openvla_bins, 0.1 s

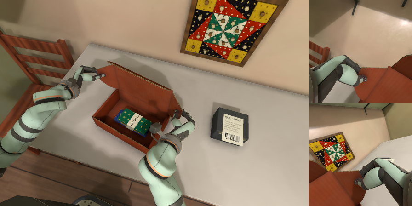R 80 28 563, -13 -61 78, 99 -7 12, 0, tips 12 34 103, 18 42 105, 2 45 106. L -190 -107 630, 83 -12 55, 43 78 -47, 0, tips 12 -33 104, 18 -42 105, 2 -44 105. Base. Camera 659, 6 -54 -84

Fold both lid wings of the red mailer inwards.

122 129 127 127 134 138 0 128 128 128 128 128 128 128 127 128 130 133 125 129 122 118 0 128 128 128 128 128 128 128 128 128 128 128 128
